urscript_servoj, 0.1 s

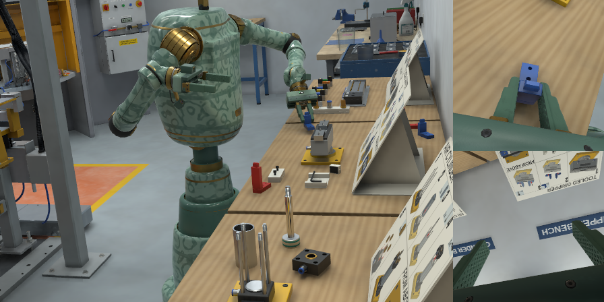R joints -34 18 78 143 -104 63 -38, 279 -479 289, 99 2 -13, -1 100 4, 110. L joints 68 55 -100 126 38 -32 -137, 389 76 44, 37 -68 -63, -88 -47 -1, 25. Torso joints 386. Base. Camera 956 -2127 610, -36 89 -28, 93 35 -9
servoj([-0.5921, 0.3181, 1.3560, 2.4942, -1.8142, 1.0918, -0.6629]) # right
rq_move(0) # right
servoj([1.1813, 0.9538, -1.7496, 2.2021, 0.6613, -0.5559, -2.3998]) # left
rq_move(196) # left
set_torso([0.386])
set_base([0.000, 0.000, 0.0000])

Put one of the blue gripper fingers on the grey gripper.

servoj([1.3023, 0.9863, -1.7581, 2.2890, 0.7829, -0.6116, -2.3879]) # left
rq_move(219) # left
